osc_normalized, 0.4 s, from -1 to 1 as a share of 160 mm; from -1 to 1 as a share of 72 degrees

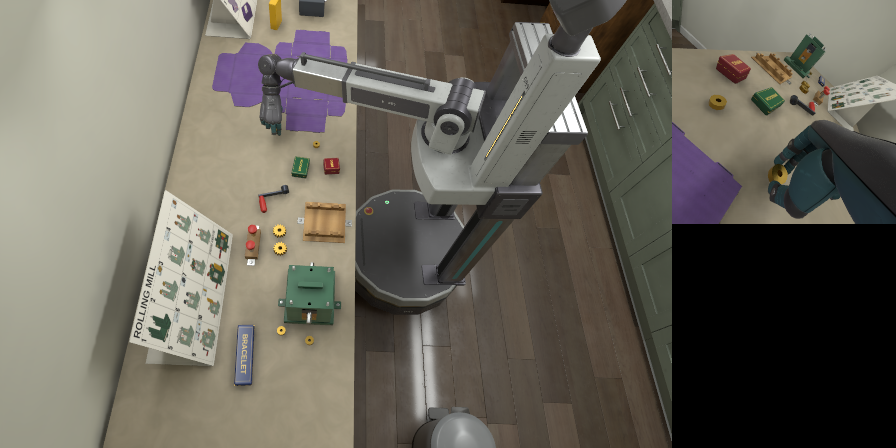R 617 -133 39, 1 0 -100, -1 100 0, 18, tips 15 29 122, 24 63 123, 6 61 123, -8 28 68, -16 30 59. Base. Camera 512 961 1370, -7 -47 -88, -100 3 6

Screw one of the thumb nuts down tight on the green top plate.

[-0.001, 0.000, 0.186, 0.000, 0.000, 0.000, 0.94, 0.000, 0.000, 0.000, 0.000, 0.000, 0.000, 0.000, 0.000, 0.000, 0.001, 0.002, -0.007, -0.004, 0.006, -0.005, 0.000, 0.000, 0.000]
